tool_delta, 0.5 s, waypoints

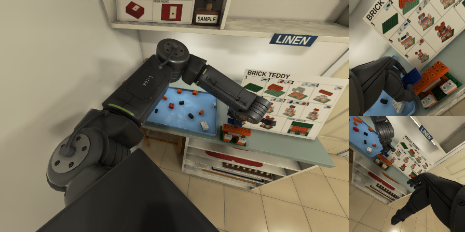R 379 244 -23, 0 100 0, 34 0 94, 81, tips 13 -10 103, 18 89 104, 3 90 105, -11 90 102, -24 88 86. L 283 434 341, -1 100 0, -30 0 -95, 16, tips 14 -19 91, 14 -58 92, 6 -37 54, -9 -35 48, -18 -35 43. Base. Head 43 49. Camera 540, 0 75 66, 100 0 0

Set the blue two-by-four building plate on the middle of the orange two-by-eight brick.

R501500500500501500500t500500500 L527500514501501499485t500498499i500506498m500500500r501501501l501501501 B500499501 E499500
